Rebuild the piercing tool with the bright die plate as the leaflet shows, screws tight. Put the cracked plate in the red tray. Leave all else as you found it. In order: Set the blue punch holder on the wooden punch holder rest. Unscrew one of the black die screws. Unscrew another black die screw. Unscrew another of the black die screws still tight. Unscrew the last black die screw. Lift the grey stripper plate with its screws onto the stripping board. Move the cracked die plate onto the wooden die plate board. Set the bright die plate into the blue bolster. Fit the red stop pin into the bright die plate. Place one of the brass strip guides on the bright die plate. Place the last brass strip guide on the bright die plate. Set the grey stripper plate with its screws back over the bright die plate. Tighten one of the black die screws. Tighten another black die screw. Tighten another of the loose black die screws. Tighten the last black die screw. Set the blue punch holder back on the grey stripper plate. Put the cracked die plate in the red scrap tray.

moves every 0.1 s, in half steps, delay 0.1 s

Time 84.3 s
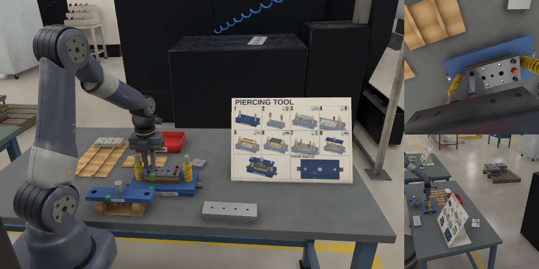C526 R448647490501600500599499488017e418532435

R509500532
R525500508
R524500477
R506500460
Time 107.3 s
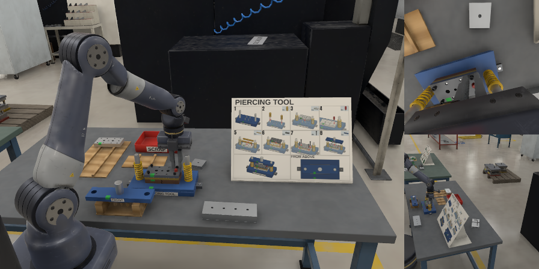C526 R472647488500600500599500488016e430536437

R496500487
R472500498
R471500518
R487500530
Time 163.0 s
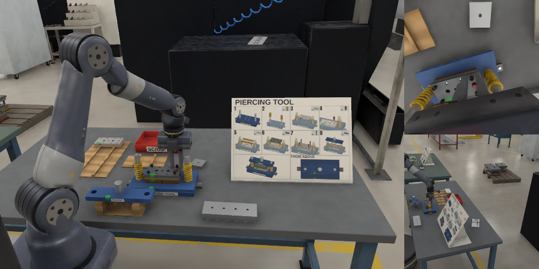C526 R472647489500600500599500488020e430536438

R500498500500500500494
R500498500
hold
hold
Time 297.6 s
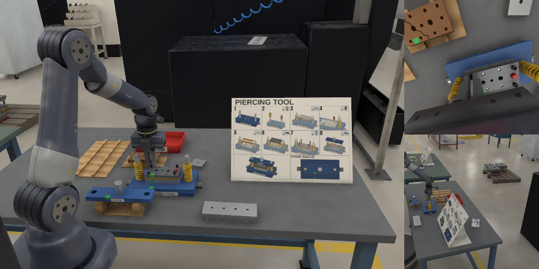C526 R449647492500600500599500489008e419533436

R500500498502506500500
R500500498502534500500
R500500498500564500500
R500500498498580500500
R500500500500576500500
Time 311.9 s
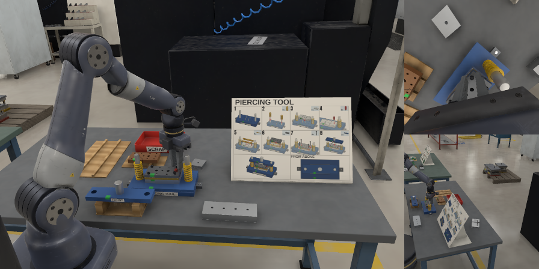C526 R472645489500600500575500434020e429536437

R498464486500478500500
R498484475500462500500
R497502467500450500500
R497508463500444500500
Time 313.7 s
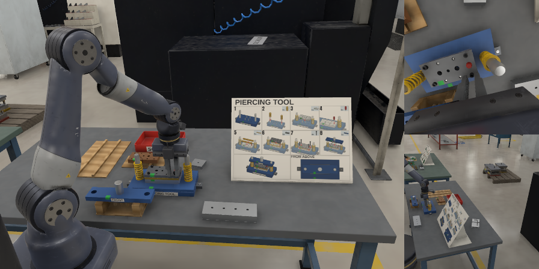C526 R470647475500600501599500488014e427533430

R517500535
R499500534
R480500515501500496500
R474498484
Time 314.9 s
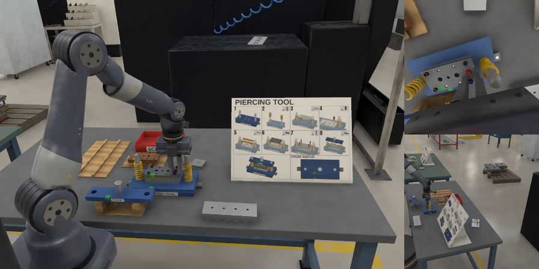C526 R471647481500600500599500489014e427534433

R483500463
R503500466
R522500485
R526500514
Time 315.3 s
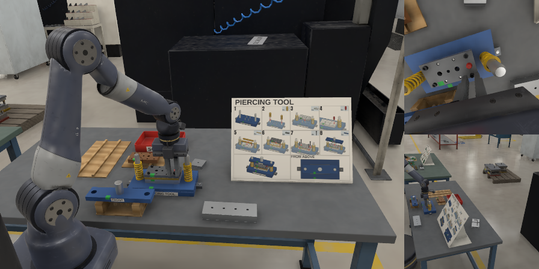C526 R470647476501600501599499489014e427533430

R517500535
R499500534
R480498513
R474498484
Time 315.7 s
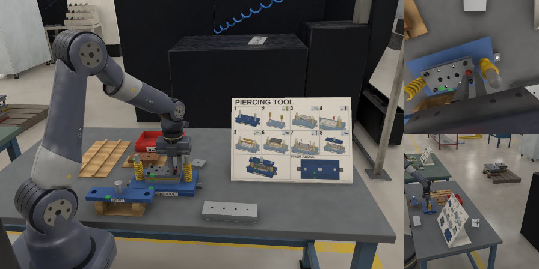C526 R471647480500600500599500489014e428534433

R483498463
R503500464
R523500483
R526500516
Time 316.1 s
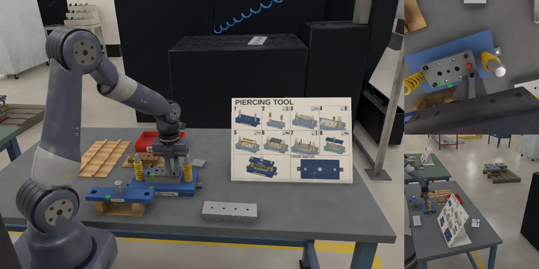C526 R470647475501600500599499489014e427533430

R517500537
R499500534
R480498513
R474498484
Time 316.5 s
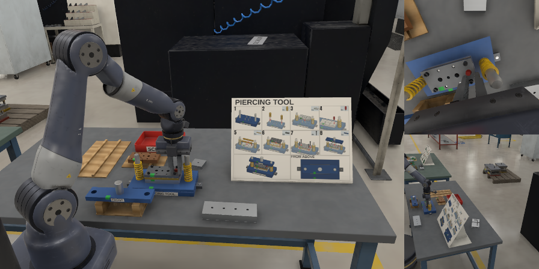C526 R471647481500600500599500489014e427534433

R483498463
R503500464
R523500483
R526500516
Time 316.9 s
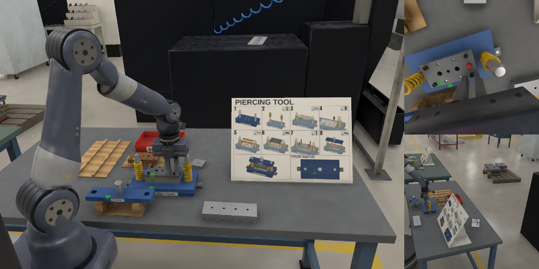C526 R470647475501600500599499489014e427533430

R515500535
R497500532
R480498515
R474498484
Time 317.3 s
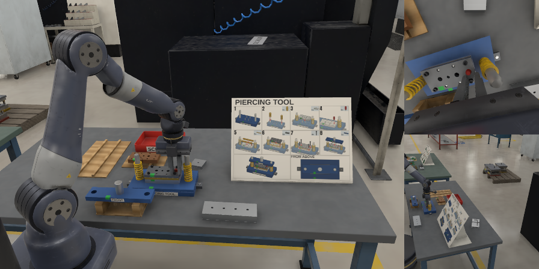C526 R470647481500600500599500489014e427534433

R483498463
R503500464
R522500485
R526500516
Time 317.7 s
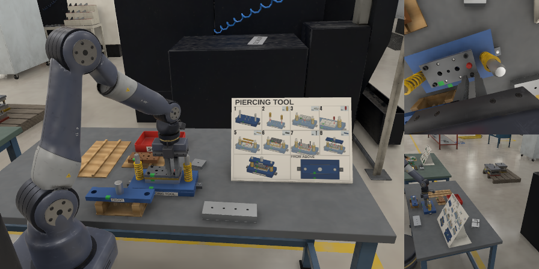C526 R470647475501600500599499489014e427533430

R517500535
R499498532
R480498513
R474498484
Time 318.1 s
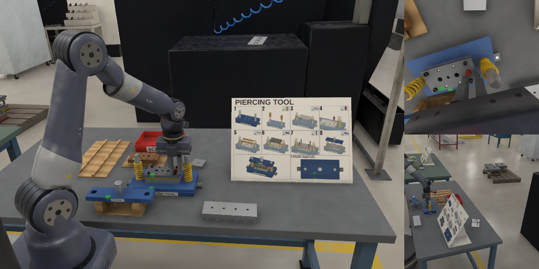C526 R471647481500600500599500489014e427534433

R483500463
R503500464
R522500485
R526500516
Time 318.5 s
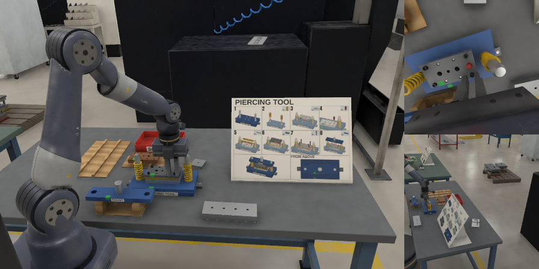C526 R470647475501600500599499489014e427533430

R517500535
R497498532
R480498513
R474498484
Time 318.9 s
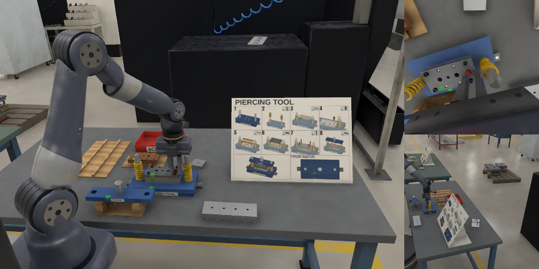C526 R470647481500600500599500489014e427534433

R483498463
R503500464
R523502481
R527500512
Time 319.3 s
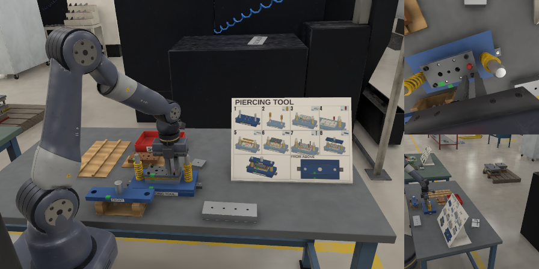C526 R470647476501600501599499489014e427533430

R515498535
R497498532
R481500519
R476500486
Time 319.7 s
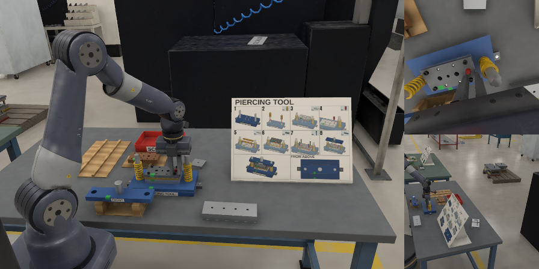C526 R470647480500600500599500489014e427534433

R485498463
R503500464
R521500481
R526500514
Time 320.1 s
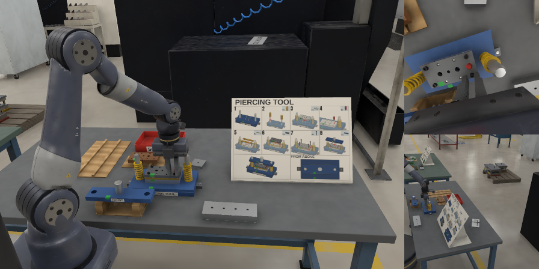C526 R470647476501600501599499489014e427533430

R517500535
R507500533
R496498516
R495498505
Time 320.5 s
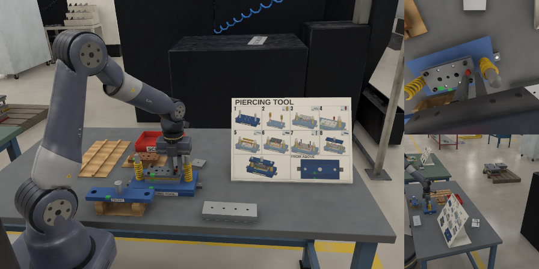C526 R471647480500600500599500489015e428534433

hold
hold
hold
R498498488
R497498479500500500486
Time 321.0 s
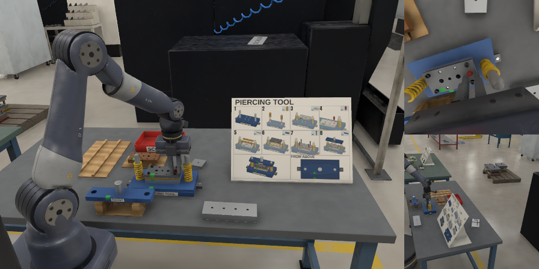C526 R471647481500600500599500489014e428534433

R496500485
R499500494
hold
R501500494498506500500
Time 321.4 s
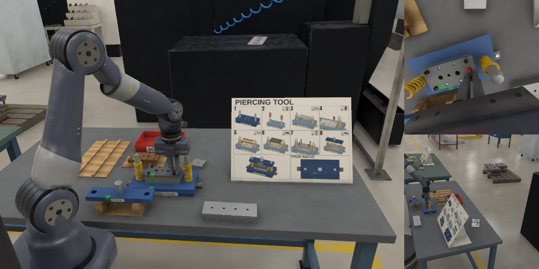C526 R470647479500600501599500488009e427533431

R501500494498534500500
R501500494500564500500
R499500496500578502500
R499500496498576502500
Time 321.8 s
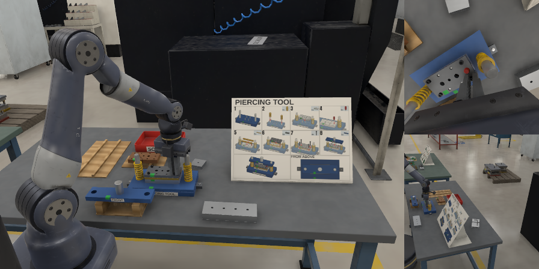C526 R471647478500600501587500451008e427533431

R498500498498548500500
R498500498500520500510
R500500498500504500506
hold
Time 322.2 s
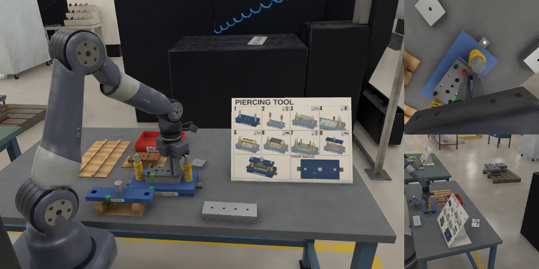C526 R471647478501600500575500434016e427533431

R500500500
R498500500500496500500
R498500500500468500500
R500500500500436500500
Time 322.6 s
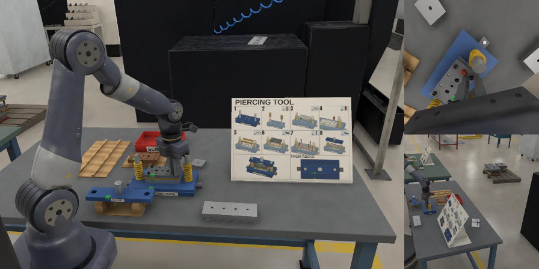C526 R470647478501600500581500441015e427533431

R500498500500420500500
R500498498500424500500
R500500498500452500500
hold
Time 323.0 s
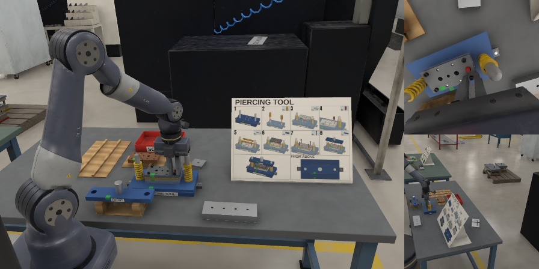C526 R470647478501600500599499488015e427533431

hold
hold
R500498500500500500486
hold
hold
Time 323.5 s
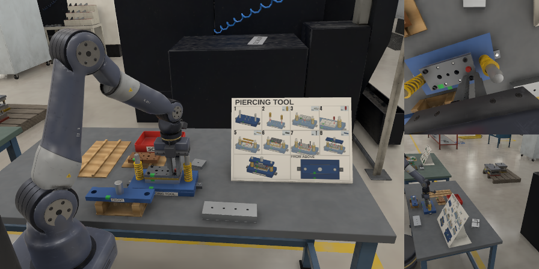C526 R470647478500600500599500489010e427533432

hold
R500500500500518500500
R500500500500552500500
R500500498500574500500
